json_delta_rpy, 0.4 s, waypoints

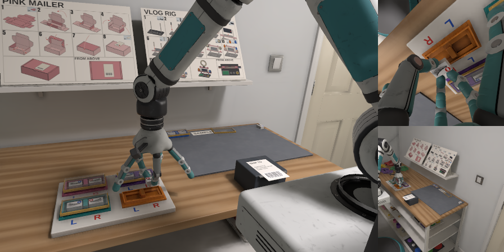R 450 299 77, 1 -1 -100, 100 -1 1, 22, tips 0 -20 147, 101 -33 138, 11 15 147, -11 15 147, -102 -33 138. Base. Camera -149 446 453, 87 -36 -34, -37 -93 4

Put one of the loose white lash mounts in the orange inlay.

{"arm": {"position": {"x": -0.8, "y": 2.0, "z": -14.0}, "rotation": {"roll": 0.4, "pitch": 0.1, "yaw": 0.1}, "grip": 0.04, "thumb": {"thumb_x": 0.0, "thumb_y": 4.9, "thumb_z": -2.6}, "index": {"index_x": 0.1, "index_y": 0.0, "index_z": -0.1}, "middle": {"middle_x": -0.1, "middle_y": -2.9, "middle_z": -0.9}, "ring": {"ring_x": 0.3, "ring_y": -3.6, "ring_z": -1.5}, "little": {"little_x": 0.1, "little_y": 0.0, "little_z": 0.1}}, "base": {"forward": -0.1, "left": 0.1, "turn_left": 0.0}}
